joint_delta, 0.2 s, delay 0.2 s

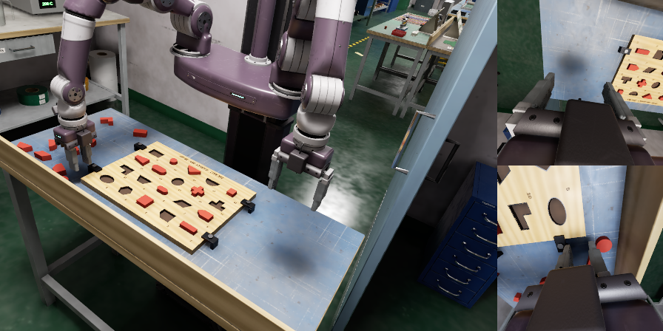R joints 5 62 6 95 2 18 -100, 471 -226 61, -1 1 -100, 100 6 -1, 33. L joints 32 25 14 110 0 30 -32, 372 381 235, 1 0 -100, 0 -100 0, 94. Torso joints 798. Base. Camera 953 564 682, -74 -39 -55, -54 83 15

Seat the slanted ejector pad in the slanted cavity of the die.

R651548475403483571356503 L500500500500499500501500 B500500500
